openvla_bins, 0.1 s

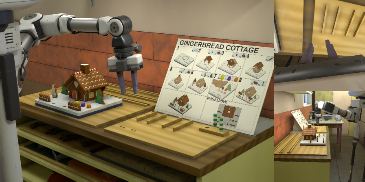R -26 -2 1510, 14 96 23, 92 -4 -38, 35. Base. Camera 1360, -2 -97 -26

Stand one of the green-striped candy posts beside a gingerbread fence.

147 129 120 132 156 131 82 128 128 128
